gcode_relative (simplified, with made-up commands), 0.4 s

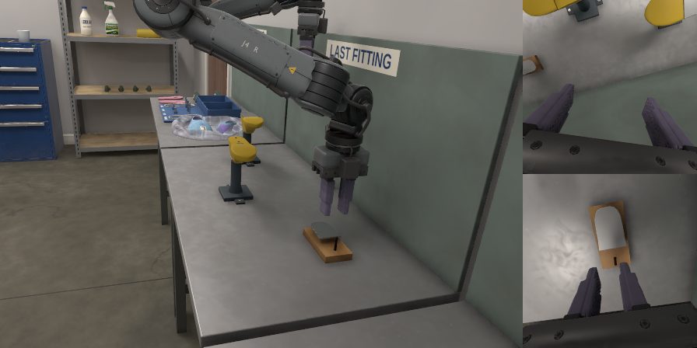R 458 -233 897, -1 0 -100, 90 44 -1, 28. L 355 122 1133, 0 0 -100, 0 100 0, 94. Base. Camera 426 -983 1243, -15 92 -36, 98 17 5

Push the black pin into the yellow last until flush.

T1 G91 G1 X13.2 Y-10.9 Z-29.3 A-0.1 B-0.4 C0.0 S28.2
